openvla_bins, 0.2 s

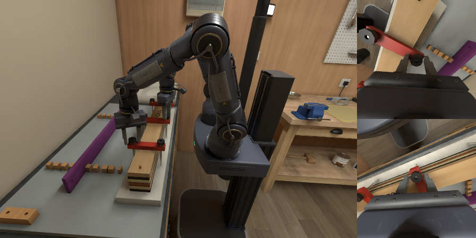R -61 -22 873, -4 88 47, -34 44 -84, 41. L -187 85 688, -5 88 47, -93 14 -35, 41. Base. Camera 590, 4 -88 -47

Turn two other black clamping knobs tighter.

128 136 132 131 73 99 95 128 128 128 128 128 128 95 128 128 128
